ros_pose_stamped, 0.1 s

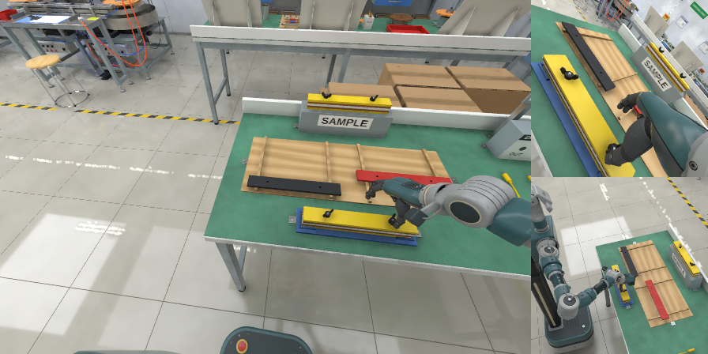R 473 -259 63, 3 1 -100, 87 49 3, 84, tips 10 -4 123, 24 94 126, 6 95 125, -10 40 66, -22 39 60. Base. Camera 127 6 573, 62 10 -78, 16 -99 0
pose: {position: {x: 0.4733, y: -0.2592, z: 0.0634}, orientation: {x: 0.505, y: 0.863, z: 0.011, w: 0.010}}
gripper: {position: 0.0838}
thumb: {thumb_x: 0.0098, thumb_y: -0.0044, thumb_z: 0.1235}
index: {index_x: 0.0237, index_y: 0.0943, index_z: 0.1255}
middle: {middle_x: 0.0064, middle_y: 0.0945, middle_z: 0.1253}
ring: {ring_x: -0.0099, ring_y: 0.0404, ring_z: 0.0662}
little: {little_x: -0.0216, little_y: 0.0388, little_z: 0.0597}
base: {forward: 0.0000, left: 0.0000, turn_left: 0.000}

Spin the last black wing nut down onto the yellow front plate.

pose: {position: {x: 0.4863, y: -0.2439, z: 0.0639}, orientation: {x: 0.506, y: 0.862, z: 0.012, w: 0.009}}
gripper: {position: 0.0846}
thumb: {thumb_x: 0.0155, thumb_y: -0.0049, thumb_z: 0.1239}
index: {index_x: 0.0236, index_y: 0.0945, index_z: 0.1255}
middle: {middle_x: 0.0064, middle_y: 0.0947, middle_z: 0.1253}
ring: {ring_x: -0.0099, ring_y: 0.0405, ring_z: 0.0662}
little: {little_x: -0.0214, little_y: 0.0387, little_z: 0.0597}
